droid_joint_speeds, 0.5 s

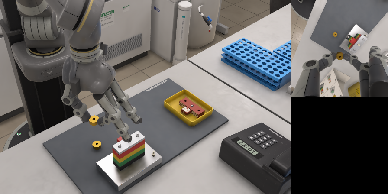R joints 29 28 34 72 -46 101 -67, 651 -71 185, 0 1 -100, 77 63 1, 18, tips 0 -21 175, 30 102 174, 0 21 177, -30 98 176. Torso joints 594. Base. Camera 1232 -297 769, -64 41 -65, 53 85 2

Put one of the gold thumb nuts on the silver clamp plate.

[-0.21, 0.31, 0.06, -0.32, -0.23, 0.09, -0.80, 0.97, 0.000, 0.000, 0.000, 0.000, 0.000, 0.000, 0.000, 0.000, 0.000, 0.000, 0.000, 0.000, 0.000, 0.000, 0.000, 0.000]
